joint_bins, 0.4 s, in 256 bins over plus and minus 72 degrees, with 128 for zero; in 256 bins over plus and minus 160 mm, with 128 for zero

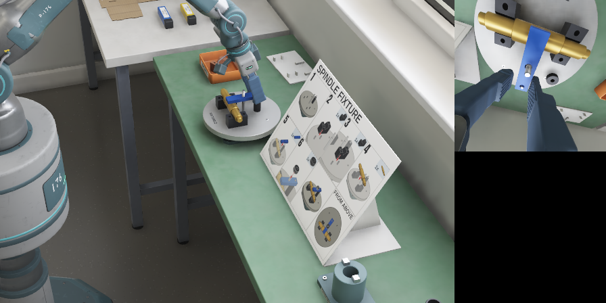R joints -30 45 91 -3 26 7, 626 333 100, 27 13 -95, -42 91 0, 31. Torso joints 178. Base. Camera 756 -1378 1235, -9 78 -62, 99 12 0

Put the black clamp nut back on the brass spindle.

128 125 126 130 135 121 87 128 128 128 128
